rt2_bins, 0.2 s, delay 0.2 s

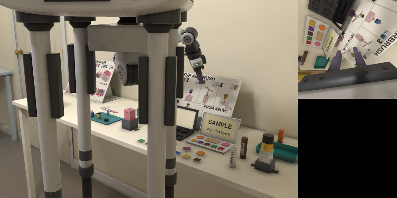R 569 -251 1078, 29 -26 -92, 94 24 23, 35. Base. Camera -852 -253 1364, 95 17 -27, 18 -98 1

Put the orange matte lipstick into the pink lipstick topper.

0 120 94 113 139 132 111 174 128 128 128
